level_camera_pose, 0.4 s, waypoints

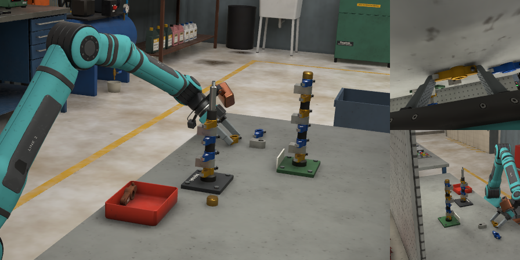R 157 597 2102, 73 64 -24, 31 0 95, 82. Camera 615, 1 26 96, 100 -5 0
R539649776573564476531500595082

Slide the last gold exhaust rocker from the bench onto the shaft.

R537636770573564476531500595072
